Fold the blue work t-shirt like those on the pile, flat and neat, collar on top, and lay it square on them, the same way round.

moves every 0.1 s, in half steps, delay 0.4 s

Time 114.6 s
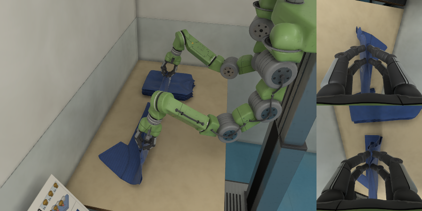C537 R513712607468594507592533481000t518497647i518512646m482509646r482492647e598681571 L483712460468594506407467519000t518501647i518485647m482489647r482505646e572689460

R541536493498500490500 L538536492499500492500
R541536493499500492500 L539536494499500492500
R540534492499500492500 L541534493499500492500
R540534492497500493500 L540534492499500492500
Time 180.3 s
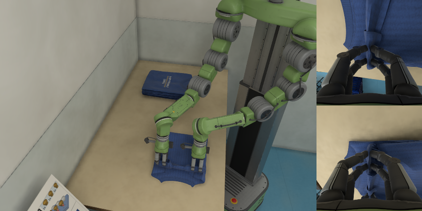C537 R504769484498599488520512597000t519492646i518508647m482508647r482492647e554697551 L548769475498599488520513597002t519509646i518490646m482490646r482509645e622700508

R499496494t500478500i500521500m500521499r500478499 L500496496t500521501i500480501m500480501r500520502
R500496496t500476501i500527501m500526500r500475500 L501496493t500524501i500475501m500476501r500524502
R501496497t500480502m500526502r500475502 L502496495t499520501i500475501m500476501r500524501
R502496495t500492501i500512501m500512501r500489501 L500496496t500508500i500489500m500489500r500511500
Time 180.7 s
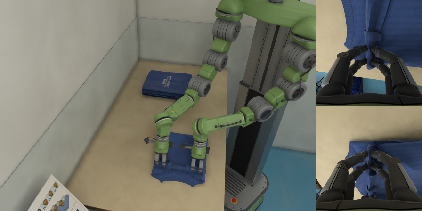C537 R503768483498599488520512597001t519491645i518507646m482508646r482491646e554696550 L548768474498599488520512597003t519510645i518491646m482490646r482510645e622700508

R502494495t500499500i500503500m500503500r500497500 L500496496t500501500i500497500m500498500r500502500
R500494496r500501500 L500496496t500498500i500501500
R500496496 L500496496
R500496496m500499500r500501500 L502496495i500501500
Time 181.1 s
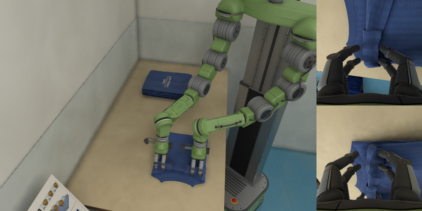C537 R503768482498599488520512597048t519467646i518531647m482532646r482468646e553695549 L547768473498599488520513597050t518533647i518468647m482467646r482533647e622700507

R500496496 L502496495
hold
hold
hold
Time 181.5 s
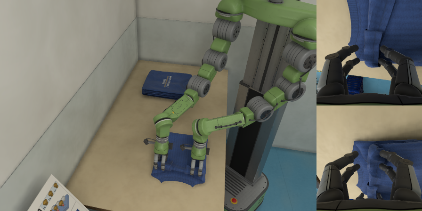C537 R503767480498599488519512597049t519468646i518532647m482533646r482467646e552694548 L547767471498599488520513597049t518533647i518467646m482468646r482532647e621699506

hold
hold
R502498504
hold
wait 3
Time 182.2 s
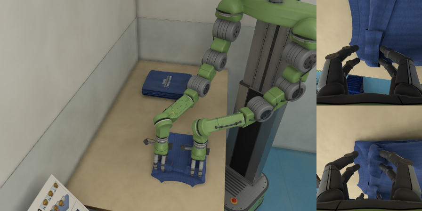C537 R503767480498599488520512597049t519468646i518532647m482532646r482467646e552694547 L547767471498599488520513597049t518532647i518468646m482468646r482532647e621699506

hold
R502484504 L502486504
R502470506 L502470506
R505456511 L505458511
R506450519 L505450517
R508454529 L505454528
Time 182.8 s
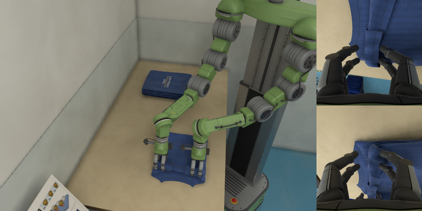C537 R503767480498599488520512597049t519468646i518532647m482532646r482467646e552694548 L547767471498599488520513597049t518532647i518468647m482468646r482532647e621699506

R510464539500500500500 L508464538
R510474554 L510474554
R512480569500500500500 L514480568
R516486578 L516484578498500501500
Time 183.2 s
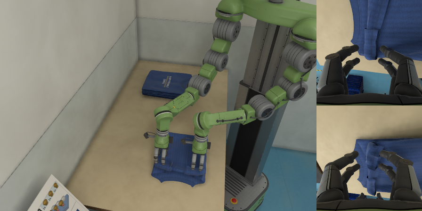C537 R503757483497599487520513597049t519468646i518532647m482532646r482467646e554695550 L548757474497599487520513597049t518532647i518468646m482468646r482532647e622697507

R516488584500500500500 L516488584
R516492582 L518492582
R516498578500500500500 L516496578499498498500
R515502576 L514500574
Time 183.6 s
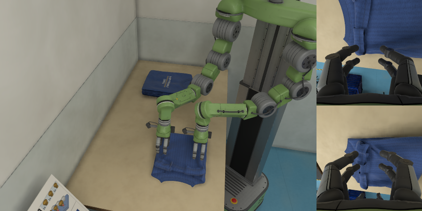C537 R506752496497599487519514597049t519468646i518532647m482532646r482467646e559699559 L550752487497599487520513597049t518532647i518468647m482468646r482532647e626697512

R514502574499500498500 L514500572498500501500
R514502572497500499500 L515500572
R514502574 L516502574
R516504574 L516504574500500500500
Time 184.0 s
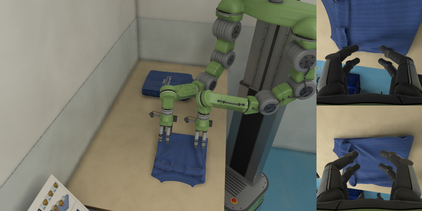C537 R509751513496599486519515597049t519468646i518532647m482532646r482467646e566704572 L554751504497599485519515597049t518532647i518468646m482468646r482532647e631698517

R515506572500500500500 L516508574498500501500
R514508564 L514508564
R512508554498500501500 L512506554500500500500
R509506542 L508504540
